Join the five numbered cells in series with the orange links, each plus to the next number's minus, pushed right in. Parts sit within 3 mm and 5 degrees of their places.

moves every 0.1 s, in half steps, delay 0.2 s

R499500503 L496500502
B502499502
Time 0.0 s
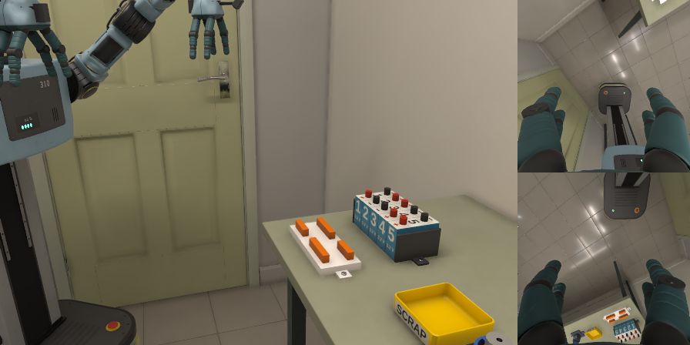C520 R393516451500600500528500596112t519434631i519566631m481566631r481434631e325483422 L467512527500600500473500404112t519566631i519434631m481434631r481566631e410493564

B507496506
R498498501 B515492511
B522488517
B530484523
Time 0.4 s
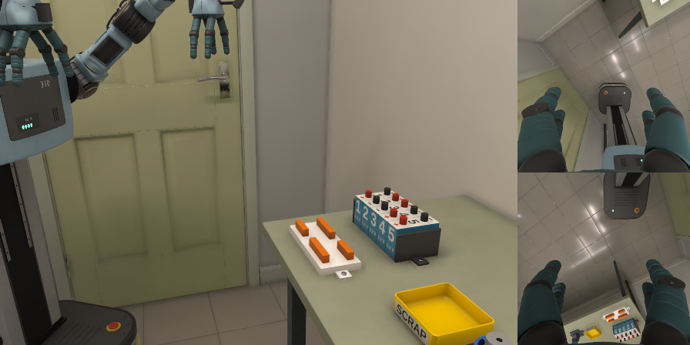C520 R396515451501600500526500597112t519434631i519566631m481566631r481434631e330483420 L468512528500600499474500403112t519566631i519434631m481434631r481566631e411494562

L502500499 B536481529
B543478533
B548476537
B553474541
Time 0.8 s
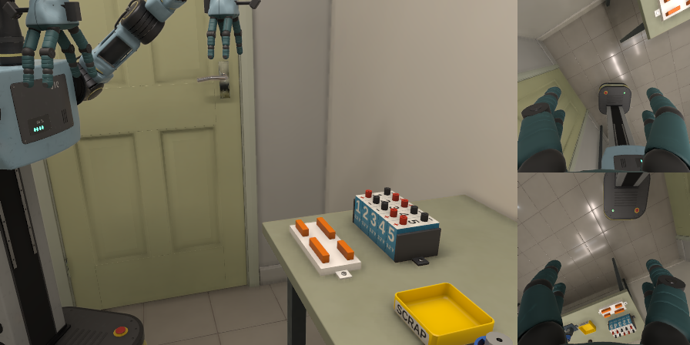C520 R414516445500600500519500598112t519434631i519566631m481566631r481434631e350483409 L480512527500600500482500402112t519566631i519434631m481434631r481566631e420494558

B556472544
B559471546
B561470547
B562469548
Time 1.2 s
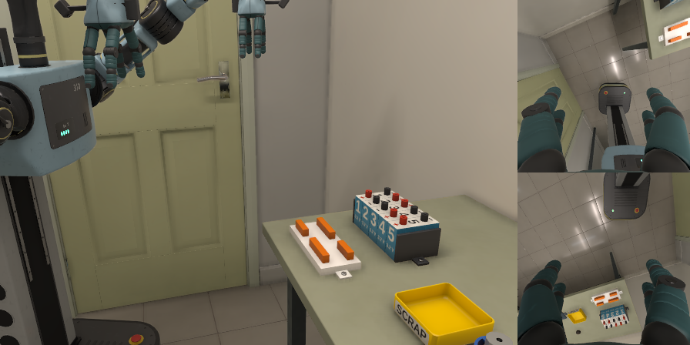C520 R443516440500600500506500600112t519434631i519566631m481566631r481434631e384483397 L499512530500600500494500400112t519566631i519434631m481434631r481566631e435494553

B562469548
B561470547
B559471545
B555473543
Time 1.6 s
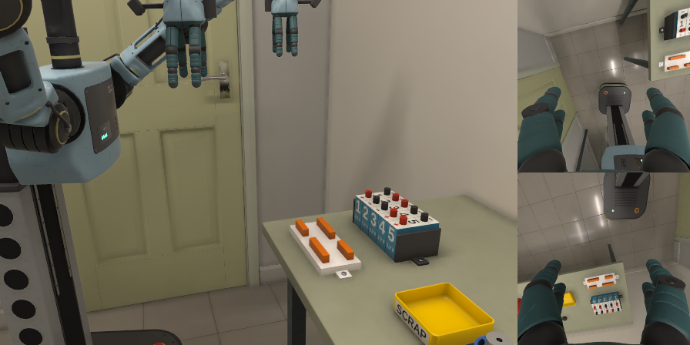C520 R476516438500600500492500600112t519434631i519566631m481566631r481434631e423483387 L519512535500600500508500400112t519566631i519434631m481434631r481566631e452494549

B551474540
B547476537
B542479532
B535482527
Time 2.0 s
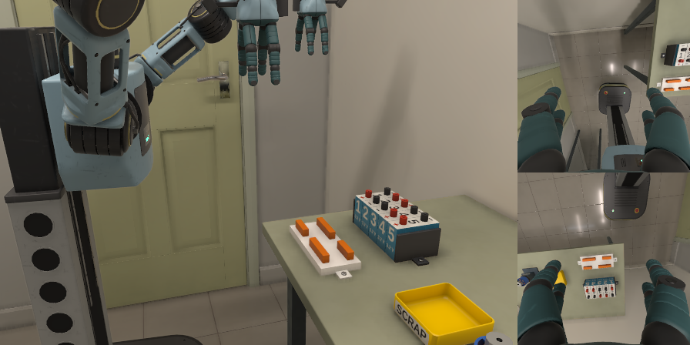C520 R503516441500600500481500598112t519434631i519566631m481566631r481434631e457483384 L535512542500600500520500402112t519566631i519434631m481434631r481566631e467493548

B528485522
B521489517
B513493511
B506497505
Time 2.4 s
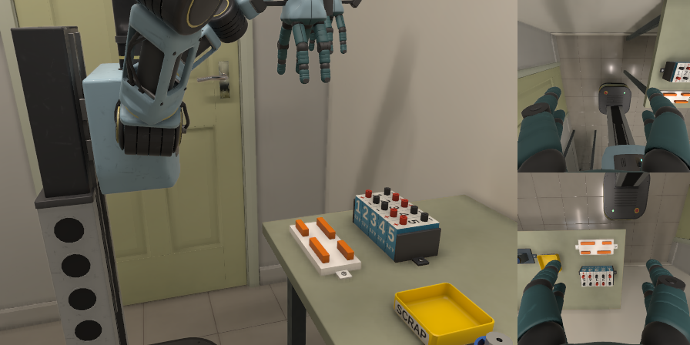C520 R519516444500600500474500597112t519434631i519566631m481566631r481434631e477483384 L544512547500600500526500404112t519566631i519434631m481434631r481566631e476493549

hold
hold
hold
hold
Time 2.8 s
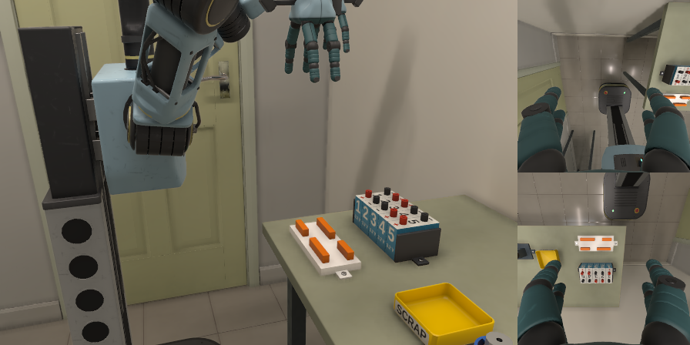C520 R521515444500600500473500596112t519434631i519566631m481566631r481434631e479483384 L544512548500600500527500404112t519566631i519434631m481434631r481566631e477493549

hold
hold
hold
R497510499500484500500t500504500i500496500m500496500r500504500
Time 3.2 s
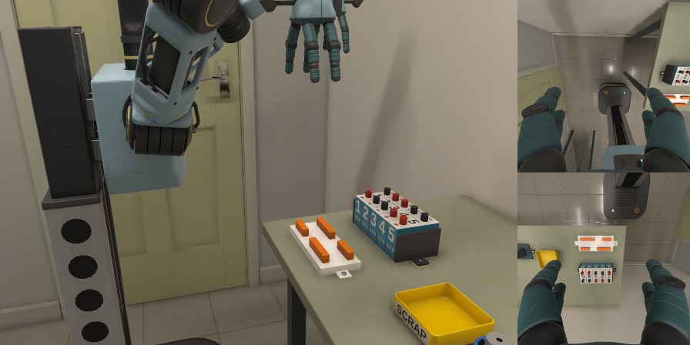C520 R521516444500600500473500596112t519434631i519566631m481566631r481434631e479483384 L545512547500600500527500404112t519566631i519434631m481434631r481566631e477494549

R499522498500466500500t500512500i500488500m500488500r500512500
R501542497500438500500
R503556497500416500500t500511500i500489500m500489500r500511500
R503568497500400500500t500511499i500490499m500490499r500510499e534544473
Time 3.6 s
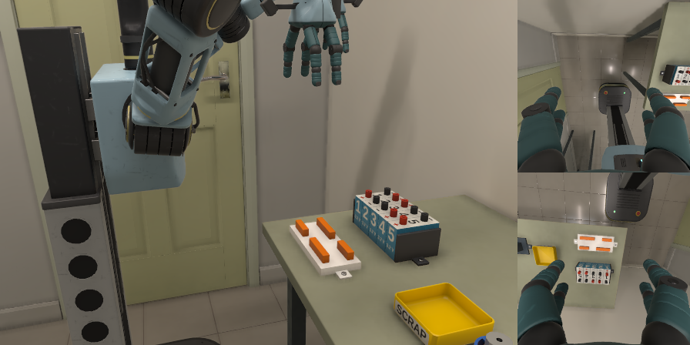C520 R521519444500600500458500591097t519444631i519557632m481557632r481443632e481485382 L545512548500600500527500404112t519566631i519434631m481434631r481566631e477494549

R502574495500392500500t500511500i500489500m500489500r500511500e536548473
R500576496500388500500t500511500i500489500m500489500r500511500e534550473
R500576496500388500500t500512500i500488500m500488500r500512500e529546476
R499574498499390498500t500512500i500489500m500489500r500511500e526544479
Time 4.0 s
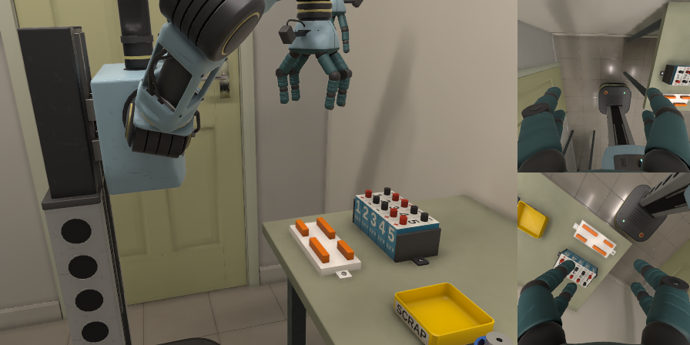C520 R522531443500600500413500550072t519457631i519545631m481545631r481455631e486492378 L545512547500600500527500404112t519566631i519434631m481434631r481566631e477494549

R499568498501396497500t500505500i500489500m500489500r500511500
R497556499500414500500t500505500i500495500m500495500r500505500
R497542499500436500500i500495500m500495500r500505500
R498524501500462500500t500508499i500491499m500491499r500509499
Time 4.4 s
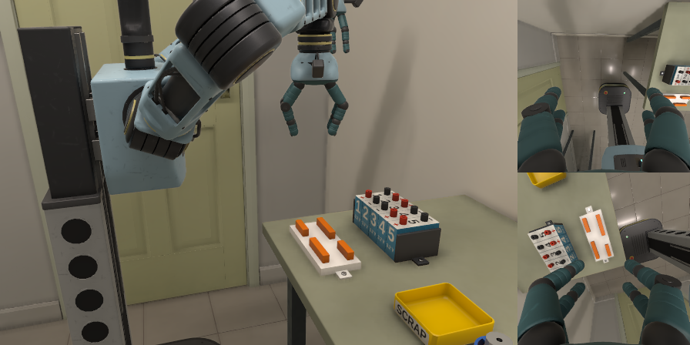C520 R523543443500600500400500490051t519466631i519534631m481534631r481466631e490499374 L545512547500600500527500404112t519566631i519434631m481434631r481566631e477494549

R498510501t500501500i500499500m500499500r500501500
Ri500500499m500499500r500500499
Ri500502500m500502500r500498500
hold
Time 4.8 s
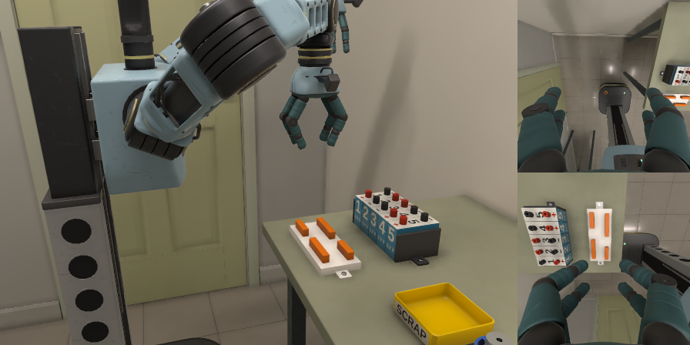C520 R523547443500600500403500474044t519470631i519530631m481530631r481470631e491501374 L545512547500600500527500404112t519566631i519434631m481434631r481566631e477494549

hold
hold
hold
R496498502
R495498503
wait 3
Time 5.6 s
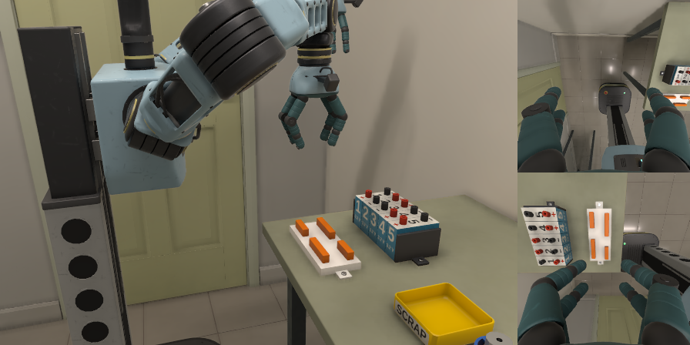C520 R522547443500600500403500474046t519469631i519531631m481531631r481469631e491501374 L545512547500600500527500404112t519566631i519434631m481434631r481566631e477494549

R494514505
R489534509
R483564516
R481588520e520516504
R481606520e525520506
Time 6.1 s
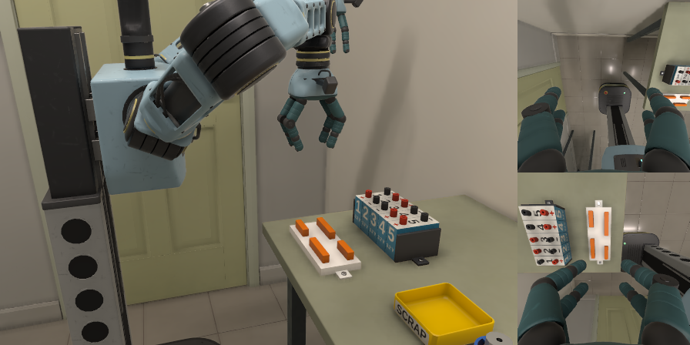C520 R521550444500600500403500474046t519469631i519531631m481531631r481469631e491501374 L545512547500600500527500404112t519566631i519434631m481434631r481566631e477494549

R484614518e530524508
R486616513
R489612509
R491592504
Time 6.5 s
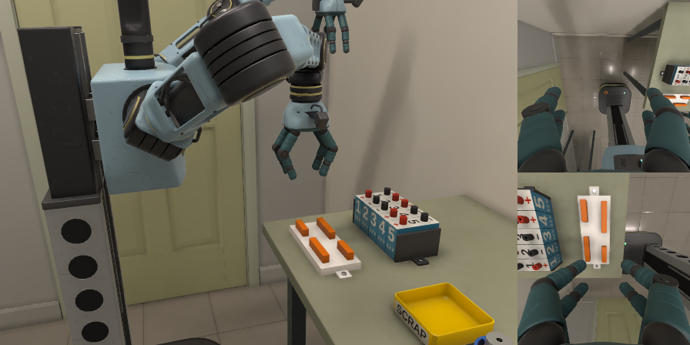C520 R519568447500600499403500474046t519469631i519531631m481531631r481469631e496505375 L545512547500600500527500404112t519566631i519434631m481434631r481566631e477493549

R495568503
R496540502
R498518501
hold
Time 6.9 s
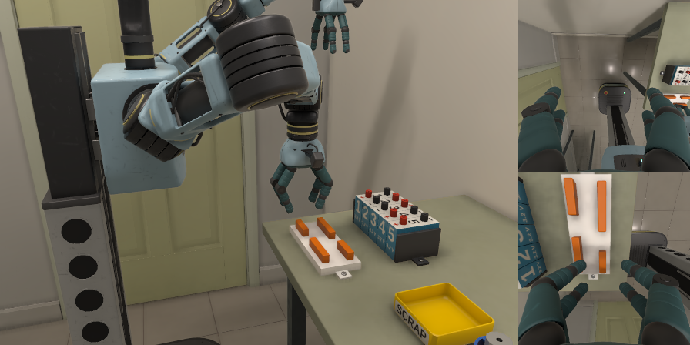C520 R518583448500600500403500474046t519469631i519531631m481531631r481469631e499507377 L545512547500600500527500404112t519566631i519434631m481434631r481566631e477493549

R498498501500502500500
R498498501
hold
hold
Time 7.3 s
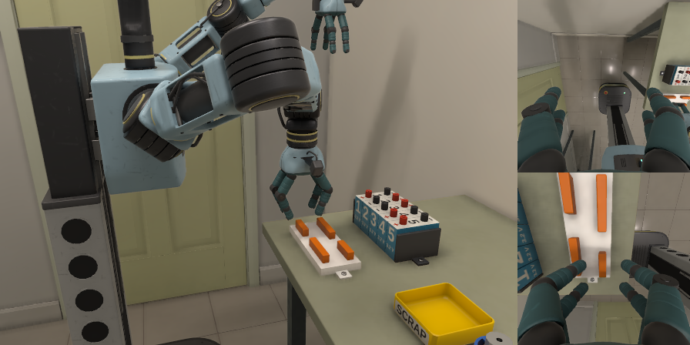C520 R518585448500600500403500475046t519469631i519531631m481531631r481469631e499507377 L545512547500600500527500404112t519566631i519434631m481434631r481566631e477493549

R500518500t500505500i500495500m500495500r500505500
R501536497
R503552497t500505500i500495500m500495500r500505500
R502552499t500505500i500495500m500495500r500505500e519518507
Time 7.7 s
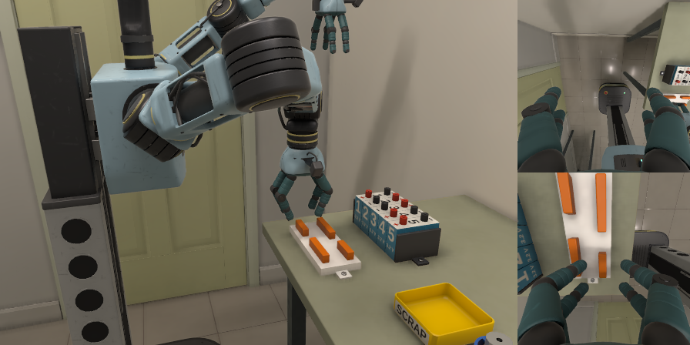C520 R518587448500600500403500475040t519472631i519528631m481528631r481472631e500507378 L545512547500600500527500404112t519566631i519434631m481434631r481566631e477493549

R500538500t500505500i500495500m500495500r500505500
Rt500505500i500495500m500495500r500505500
Rt500505500i500495500m500495500r500505500
Rt500505500i500495500m500495500r500505500
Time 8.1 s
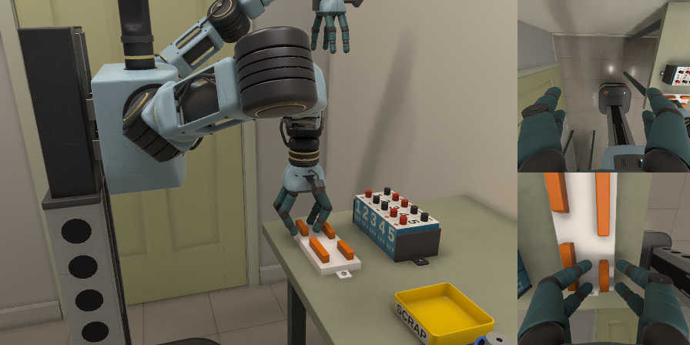C520 R519595447500600500403500475029t519478631i519523631m481523631r481477631e503510379 L545512547500600500527500404112t519566631i519434631m481434631r481566631e477494549

Rt500505500i500495500m500495500r500505500
Rt500505500i500495500m500495500r500505500
Rt500505500i500495500m500495500r500505500
Rt500505500i500495500m500495500r500505500
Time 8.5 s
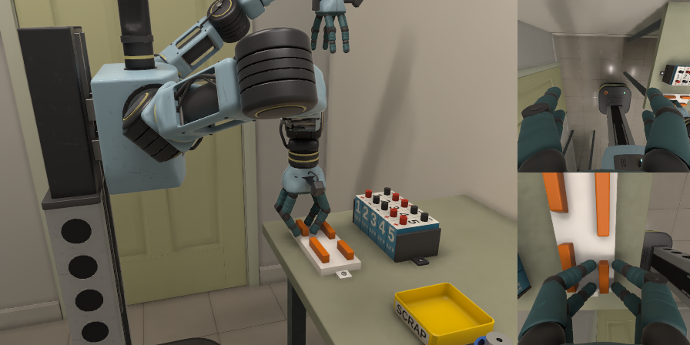C520 R519595447500600500403500475017t519484631i519517631m481517631r481483631e503510379 L545512547500600500527500404112t519566631i519434631m481434631r481566631e477494549

Rt500505500i500495500m500495500r500505500
R496496502t500501500i500499500m500495500r500505500
R498480501t500507497i500490496m500491496r500509496
R501458502t500519490i500472484m500473484r500527485
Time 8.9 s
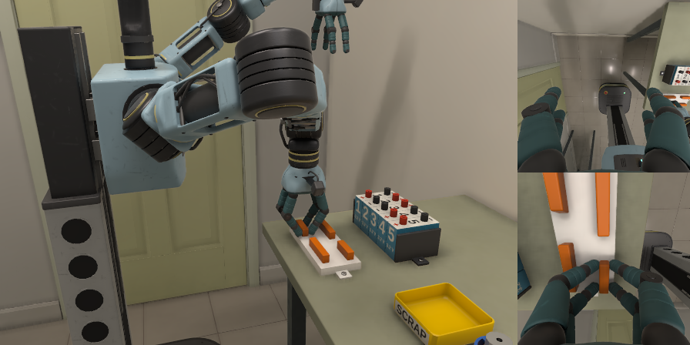C520 R519594447500600500403500475011t519488632i519515632m481514632r481486632e503510379 L545512547500600500527500404112t519566631i519434631m481434631r481566631e477494549

R511426504t500529481i500458469m500459469r500540469
R523404507t500531479i500456464m500457464r500542465
R548398513t500530480i500457465
R575410519t500529481r500541466
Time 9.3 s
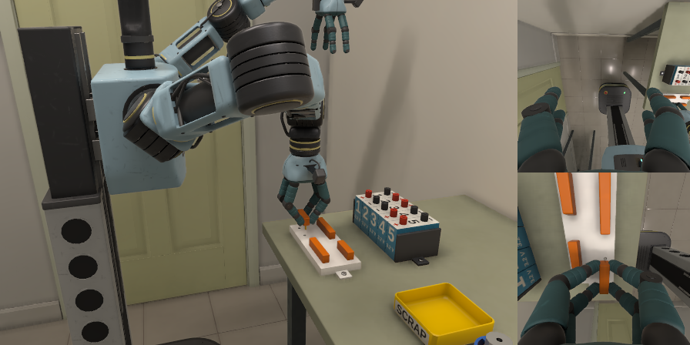C520 R520584448500600500403500475006t519490630i519513630m481512631r481489630e500507378 L545512547500600500527500404112t519566631i519434631m481434631r481566631e477494549

R599432525e526476547
R615454531e538484559
R621476533e546494567
R617490530e548500570
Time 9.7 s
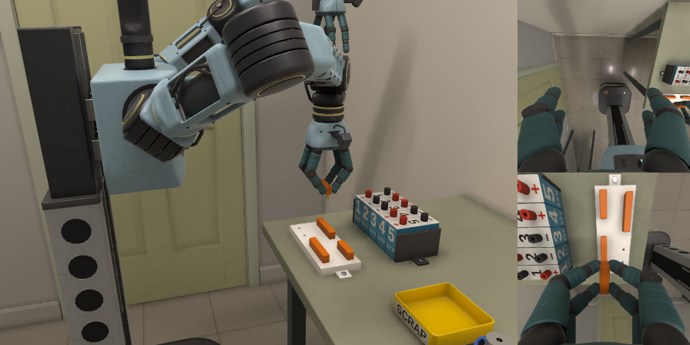C520 R535571451499600500403499475006t519490630i519513630m481512631r481489630e503502384 L545512548500600500527500404112t519566631i519434631m481434631r481566631e477494548

R599502525
R575508519500498496500
R543508511
hold
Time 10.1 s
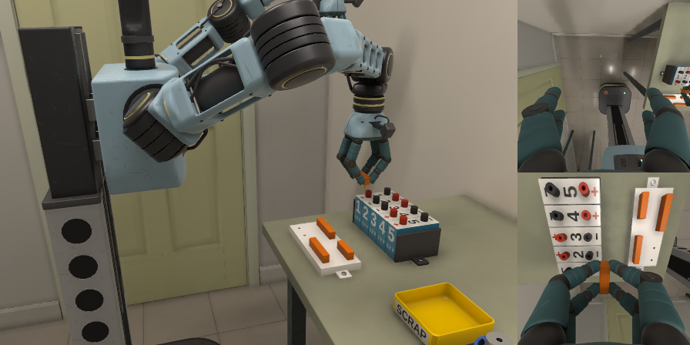C520 R553571456499600500403499475006t519490630i519513630m481512631r481489630e510503395 L545512548500600500527500404112t519566631i519434631m481434631r481566631e477493549

hold
hold
hold
hold
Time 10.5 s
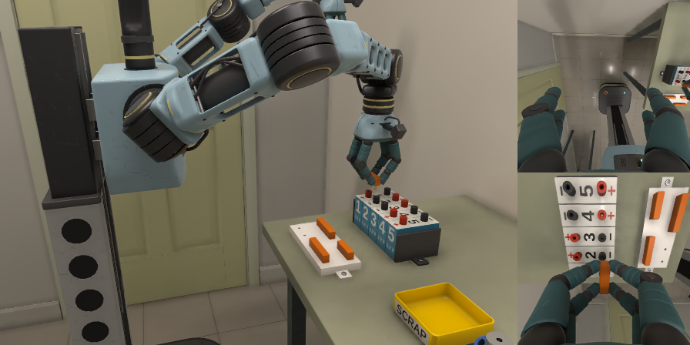C520 R556571457500600500403500474006t519490630i519513630m481512631r481489630e510503396 L545512548500600500527500404112t519566631i519434631m481434631r481566631e477493549

R502500499500498504500
R504502500499496507500
R504508500
R503516501
R500520500
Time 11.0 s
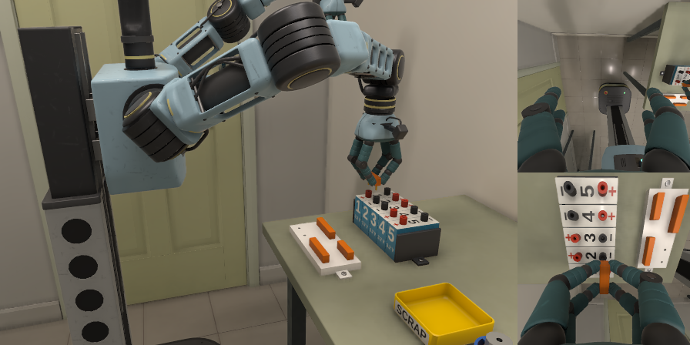C520 R557572457498600500404498473006t519490630i519513630m481512631r481489630e511504397 L545512547500600500527500404112t519566631i519434631m481434631r481566631e477494549

R497518499500500500500
R497516499
R496514502
R498512501
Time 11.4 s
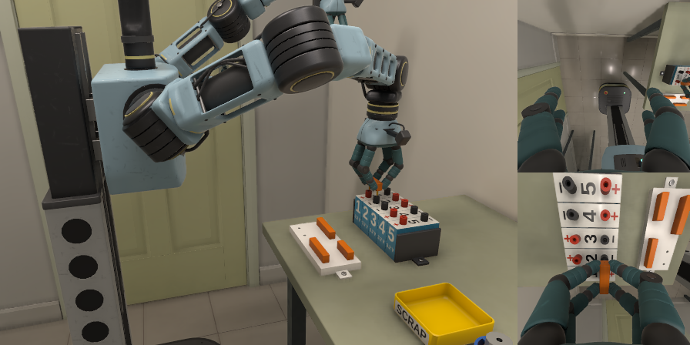C520 R557575456497600499404497472006t519490630i519513630m481512631r481489630e512505398 L545512548500600500527500404112t519566631i519434631m481434631r481566631e477493549

R498514501
hold
hold
hold
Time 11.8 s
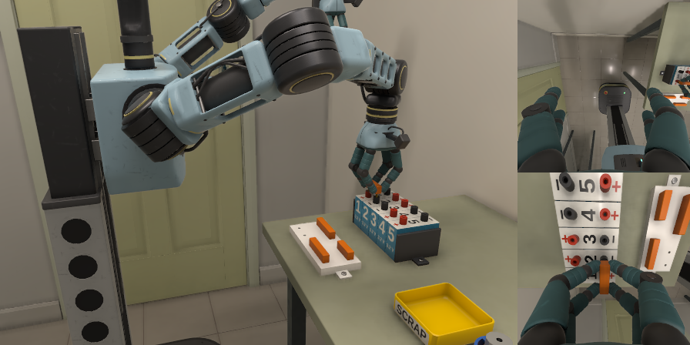C520 R557576457497600499404497472006t519490630i519513630m481512631r481489630e512505398 L544512548500600500527500404112t519566631i519434631m481434631r481566631e477494549

R498516501
R498526501
R498530501
R499532498
hold
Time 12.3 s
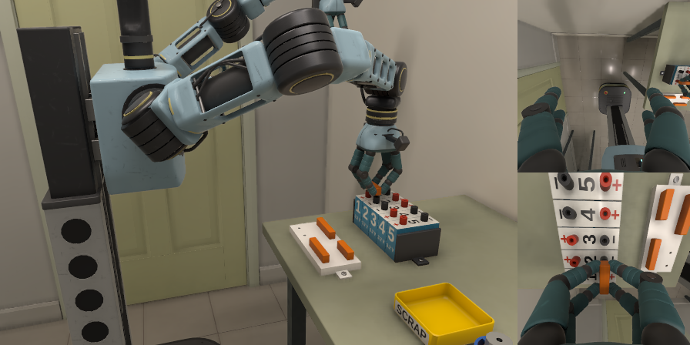C520 R557577457497600500404497472006t519490630i519513630m481512630r481489630e513505398 L544512548500600500527500404112t519566631i519434631m481434631r481566631e477494549

hold
R499516498
R499508498
R500506500
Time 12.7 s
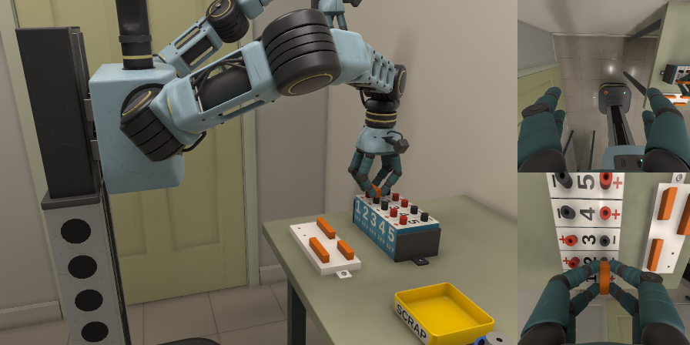C520 R557578457498600500404498472006t519490630i519513630m481512630r481489630e513506398 L544512548500600500527500404112t519566631i519434631m481434631r481566631e477494548

hold
hold
hold
hold
